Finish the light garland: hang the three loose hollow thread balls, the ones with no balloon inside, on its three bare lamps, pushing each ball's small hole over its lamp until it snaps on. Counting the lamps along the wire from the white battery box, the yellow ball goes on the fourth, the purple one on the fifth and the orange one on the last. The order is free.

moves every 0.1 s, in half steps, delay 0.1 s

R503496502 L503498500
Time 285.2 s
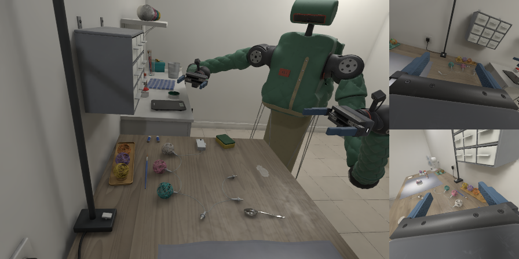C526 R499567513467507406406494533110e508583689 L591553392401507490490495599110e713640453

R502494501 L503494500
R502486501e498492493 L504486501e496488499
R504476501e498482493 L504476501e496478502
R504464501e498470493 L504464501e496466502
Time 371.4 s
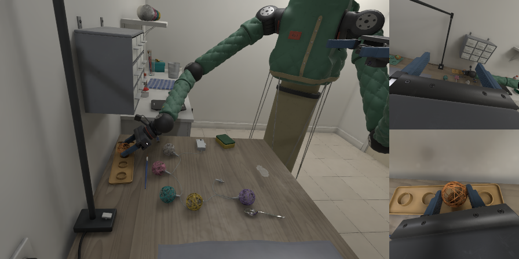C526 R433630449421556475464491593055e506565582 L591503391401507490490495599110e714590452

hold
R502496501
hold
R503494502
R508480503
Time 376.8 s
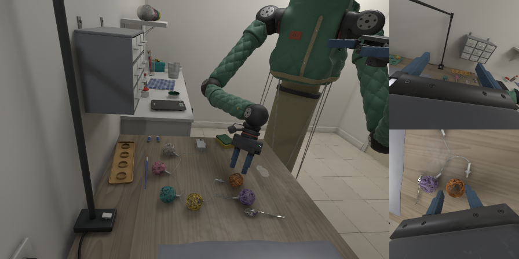C526 R550620417479593469449517584042e532579556 L592503391401507490490495599110e714590452

R448490505522528489492 L500496503
R452498505519528489500
R458508505519526489500
R469528504516522490500
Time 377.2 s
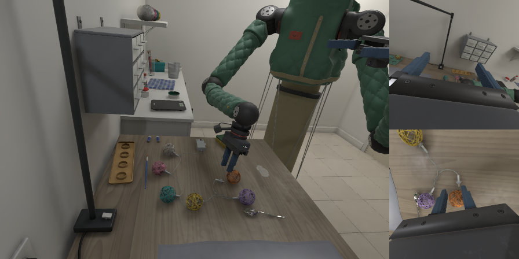C526 R539620417483598488469507595034e534576549 L592503391401507490490495599110e714589452

R482540503513518493500
R492530504507510498500
hold
hold
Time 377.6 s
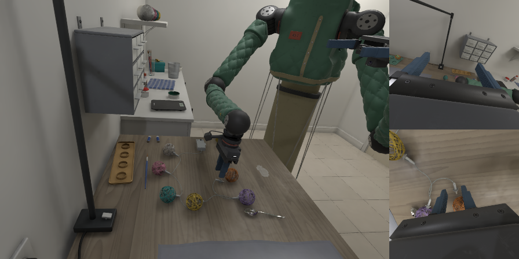C526 R536627417486599497480500598034e536576546 L592503391401507490490495599110e714589452

hold
hold
hold
hold
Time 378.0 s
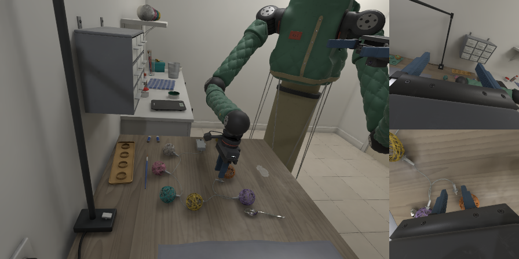C526 R536627417486599497479500598034e536576546 L592503391401507490490495599110e714589452

hold
hold
R500496503
hold
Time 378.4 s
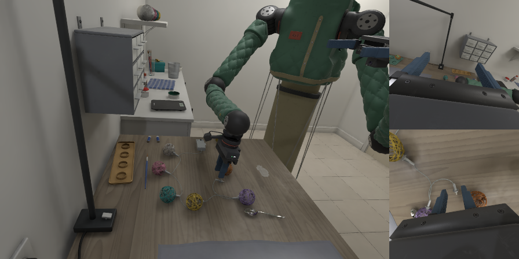C526 R536627417486599497479500598034e536576546 L592503391401507490490495599110e714589452

R500498503500500500491
R498512503500502500500
R495532503498504499500
R495538503
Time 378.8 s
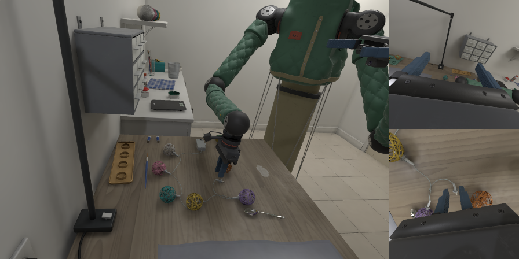C526 R535629417486599497480500598025e537576546 L592503391401507490490495599110e714589452

R495530503
R496524502
R498522503
R498514503
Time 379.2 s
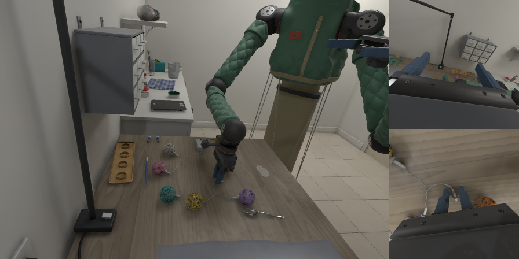C526 R534636417487599497481500598025e538578546 L592503391401507490490495599110e714589452

R499502502
hold
R500498503500500500476
hold
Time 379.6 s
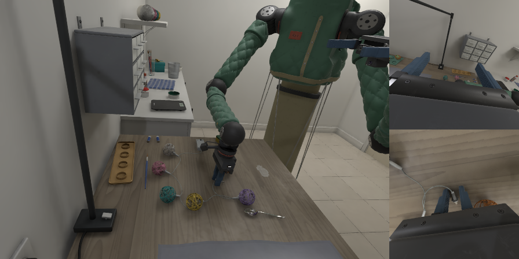C526 R534638417487599497481500598025e538578546 L592503391401507490490495599110e714589452

hold
hold
hold
hold
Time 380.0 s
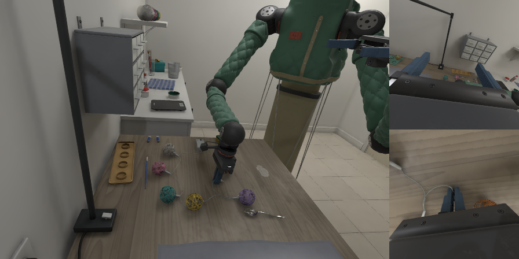C526 R534638418486599497481500598005e538578546 L592503391401507490490495599110e714589452

hold
hold
hold
R500474500497500510500e505498491
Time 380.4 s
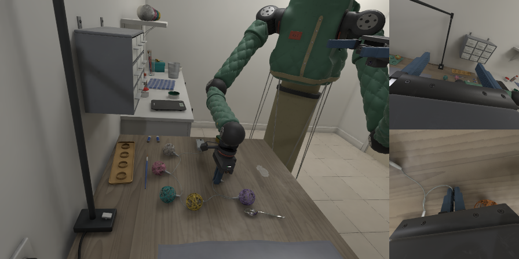C526 R534638418486599497481500598005e538578546 L592503391401507490490495599110e714589452

R500452500494498521500e498496496
R502450501490496528500
R502458501489496533500
R500464500490496535500
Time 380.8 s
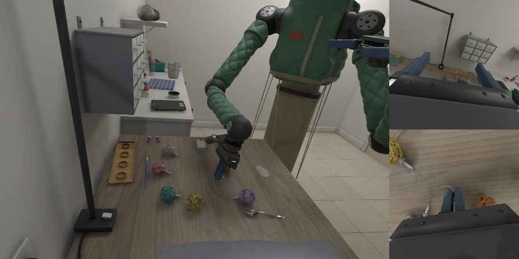C526 R534630417471595492479502598005e536578548 L592503391401507490490495599110e714590452

R500466500490494535500
R504468498490494535500
R508468499490496535500
R511470499489496537500
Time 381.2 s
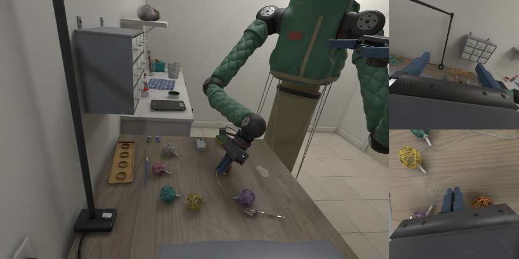C526 R535623416447583483475503597005e534576549 L592503391401507490490495599110e714590452

R514472498489494537500
R518474497490494535500
R521476493488496534500
R523480493488496534500
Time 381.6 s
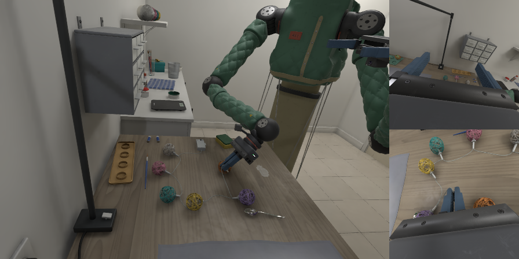C526 R538618415428565475470504595005e534575547 L592503391401507490490495599110e714590452

R525480494490494535500
R528482494490494535500
R528486494489496537500
R529490492489496537500
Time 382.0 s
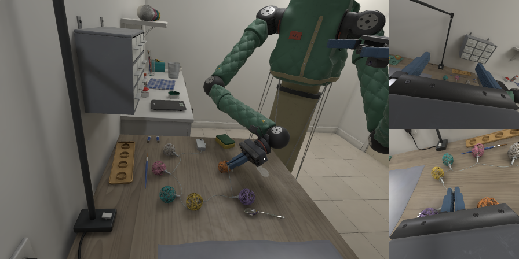C526 R544614413415541467465503594005e536574543 L592503391401507490490495599110e714590452

R528492494490494535500
R527494496492494529500
R521494496493496522500
R513496500494498513500
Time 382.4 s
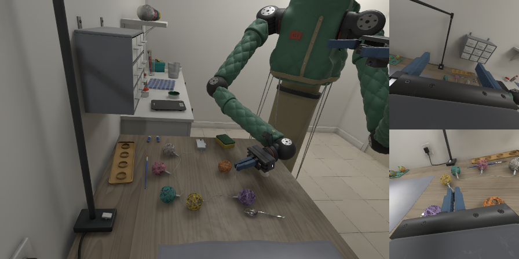C526 R550613412409517462461500592005e540573539 L592503391401507490490495599110e714590452

hold
hold
hold
hold
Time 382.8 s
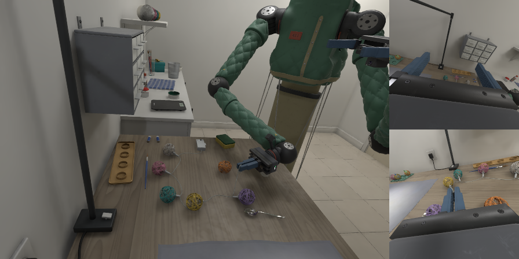C526 R551613411409513461461500592005e540574539 L592503391401507490490495599110e714590452

hold
hold
hold
hold
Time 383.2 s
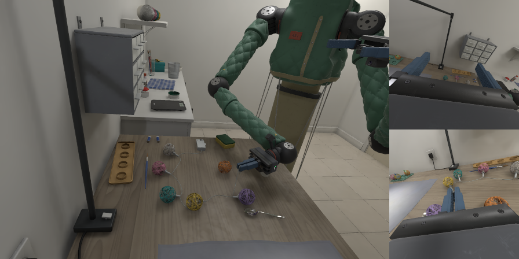C526 R551613411409513461461500592005e540574539 L592503391401507490490495599110e714590452

R489496504503502490500
R479496507506504479500
R473498512510504472500
R472500513512504466500
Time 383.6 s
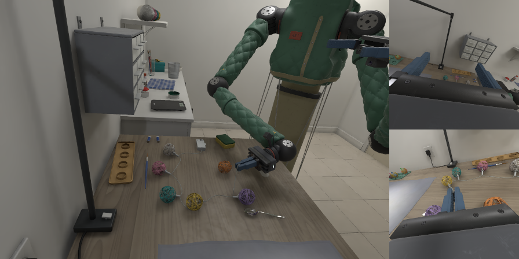C526 R548613412410523463463501593005e538574542 L592503391401507490490495599110e714590452

R469502514511506463500
R471506510510506465500
R471510510510506465500
R474512510510506465500
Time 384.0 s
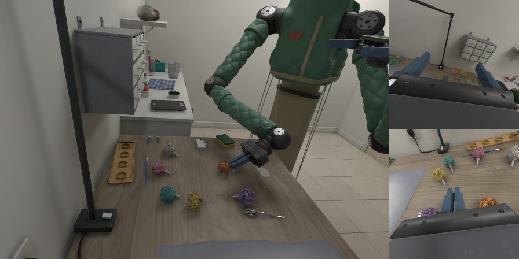C526 R542615414418549470467503594005e535575546 L592503391401507490490495599110e714590452

R476516511510504465500
R477518513510504465500
R478518511511506463500
R483518509510506465500
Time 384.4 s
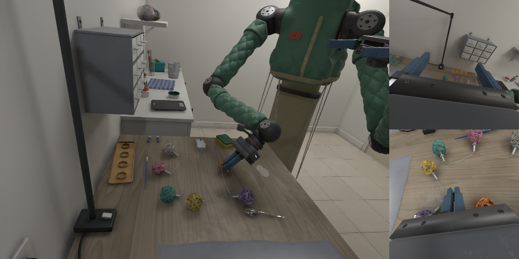C526 R537619416434571478471503596005e534576549 L592503391401507490490495599110e714590452

R489522507510506465500
R492526507510506465500
R495526506510504465500
R496526505510504465500
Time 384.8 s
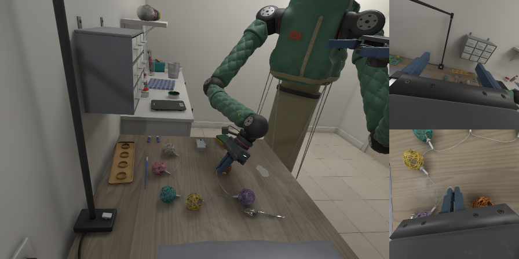C526 R534625417454588487476502597005e535577549 L592503391401507490490495599110e714590452

R498526506509506463500
R499530504509506466500
R499540504508504471500
R500544503506502477519
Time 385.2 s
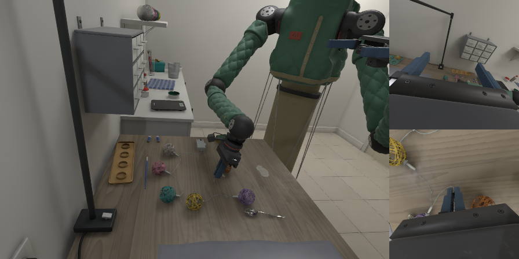C526 R534632417479598495481501598005e539578547 L592503391401507490490495599110e714590452

R502528504503502487500
hold
R499496504500500500500
R499490504500500500503
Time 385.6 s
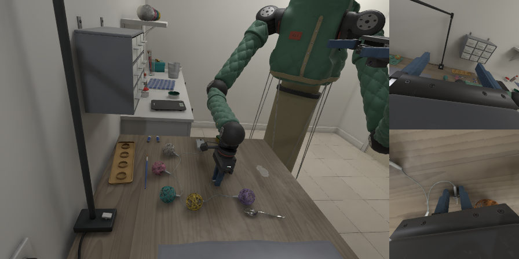C526 R534638417487599497482500598024e540579546 L592503391401507490490495599110e714590452

R500462503499500504500
R503430502498500512509
R509416507497500520500
R519420515495500529509
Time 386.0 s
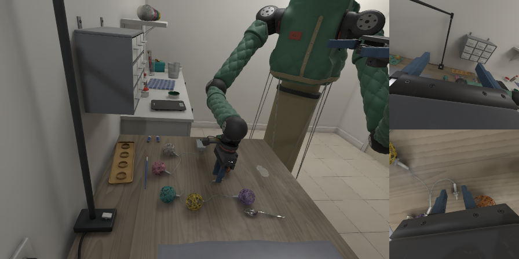C526 R534628418481598497482500598036e537577547 L592503391401507490490495599110e714590452

R529438521494500533500
R537460527494500536509
R542478531493500538500
R545484533493498538508
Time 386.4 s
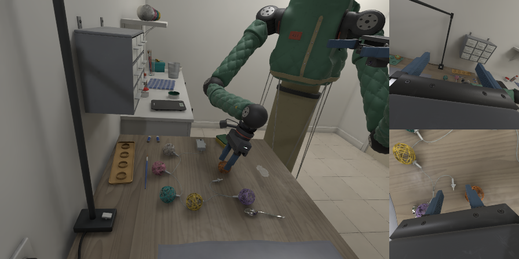C526 R541617422457590492482500598054e534577550 L592503391401507490490495599110e714590452

R546496539494500536500
R551506548493500538506
R554516551493500538500
R551522551493500535500
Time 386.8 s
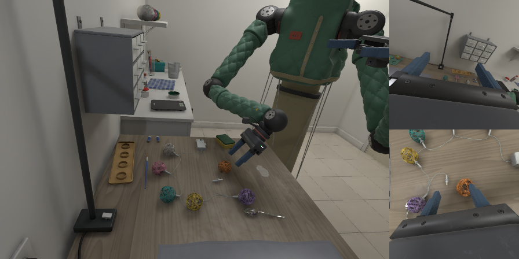C526 R552617431433573487481500598068e535580553 L592503391401507490490495599110e714590452

R528524535494500531500
R501522518496500525500
R492512507499500514500
R496502505499500504503
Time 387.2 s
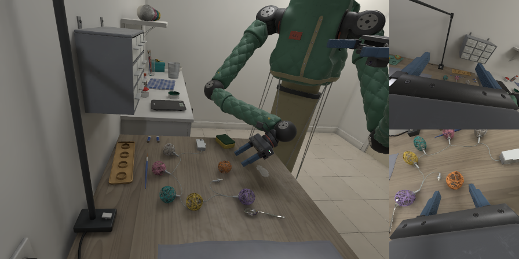C526 R557622437419557484481500598068e536582554 L592503391401507490490495599110e714590452

hold
R500496503500500500500
hold
hold
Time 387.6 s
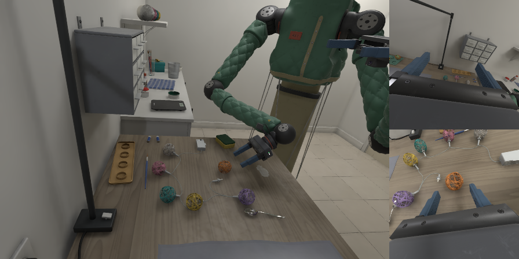C526 R557622437419556484481500598071e536582554 L592503391401507490490495599110e714590452

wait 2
R477512500500500500497
R456528498500500500496
R450532496
R457526496
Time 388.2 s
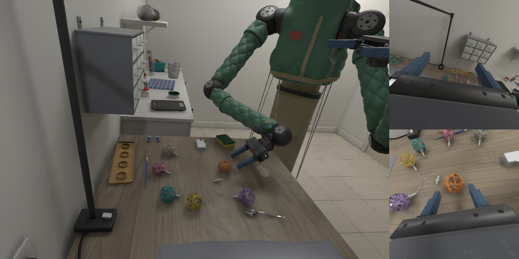C526 R550627437419556484481500598067e535582556 L592503391401507490490495599110e714590452

R460524496
R463522496
R477512497
R492502501497498500497
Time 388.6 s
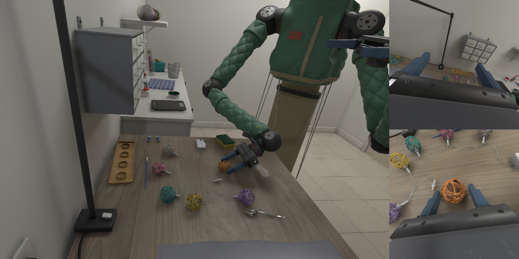C526 R542632435419556485481500598067e534581557 L592503391401507490490495599110e714590452

hold
R502498504500500500500
R502496501500500500485
R502496501500500500500
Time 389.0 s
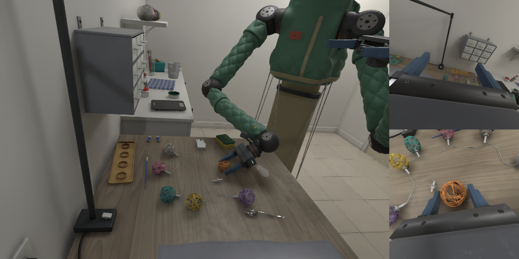C526 R542633435419556484480500598057e533581557 L592503391401507490490495599110e714590452

hold
R500496503501500498500
R500492503502498491500
R500486503502496484500
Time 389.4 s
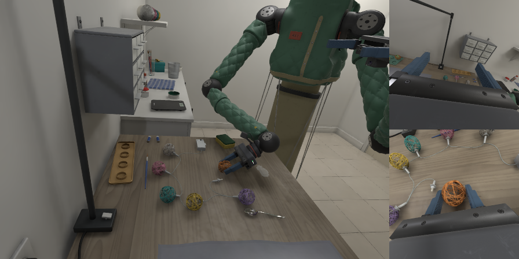C526 R542632435420557484480500598052e533581558 L592503391401507490490495599110e714590452

R500484503505494481500
R499484502505494481500
R502486501505494478500
R502492501504494475500
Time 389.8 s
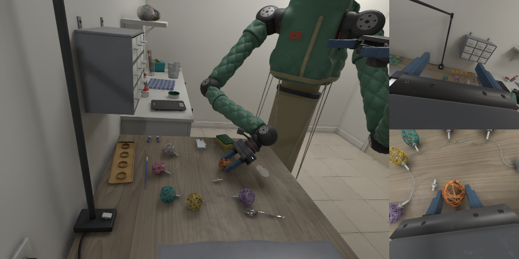C526 R542630435429568483476500597051e530580560 L592503391401507490490495599110e714590452

R502496504507492472500
R500498503508490468500
R500498503509490466500
R503500502509490466500
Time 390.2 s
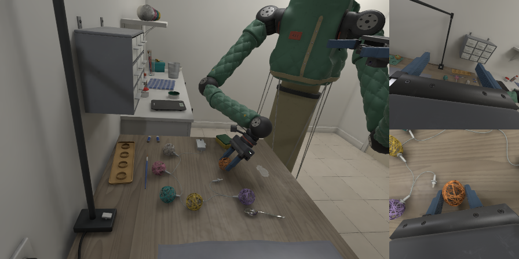C526 R542629435447583483470501595050e528580564 L592503391401507490490495599110e714590452

R503498502507490465500
R503498502507490465500
R503498502507490465500
R503500502509492466500
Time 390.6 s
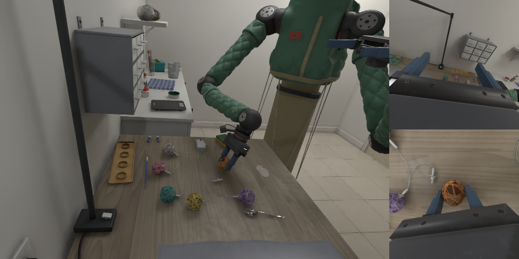C526 R543630435472595485463503593050e526580566 L592503391401507490490495599110e714590452

R502498504509492466500
R503498502507490465500
R502498504507490465500
R503498502509490466500
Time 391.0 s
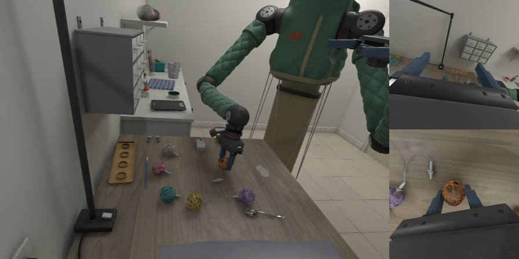C526 R544630435498600491458508591050e526580565 L592503391401507490490495599110e714590452

R503496502509490466500
R505496504507490465500
R503496505507490465500
R502498504508490468500
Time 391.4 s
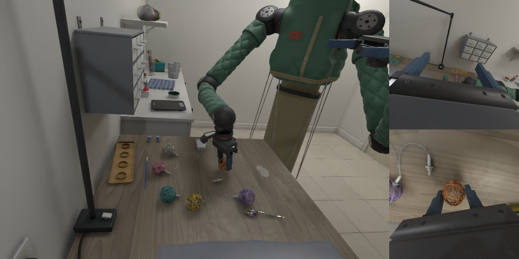C526 R545630435524597498454513588050e527579563 L592503391401507490490495599110e714590452

R502498504507492472500
R503498502506494477500
R503502502505496481500
R500504503504496485500
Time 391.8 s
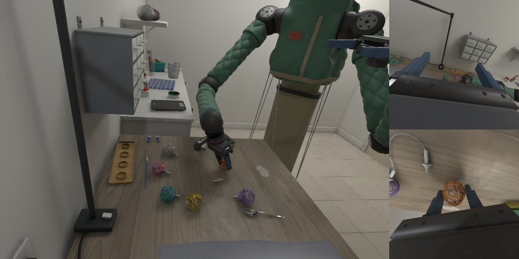C526 R545630435543590505452518586050e529579560 L592503391401507490490495599110e714590452

R499508504503496487500
R500508503502496488500
R500508503502496488500
R502506501503498490504
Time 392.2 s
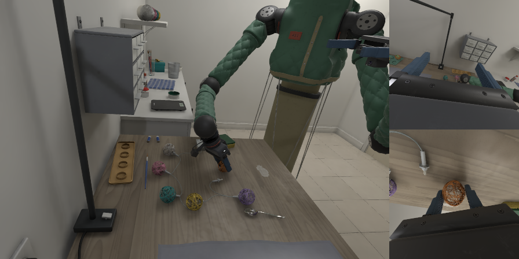C526 R545633436551586508452521585050e531579557 L592503391401507490490495599110e714590452

R502502501502498494500
R500498503500500497518
hold
R499498504500500500500
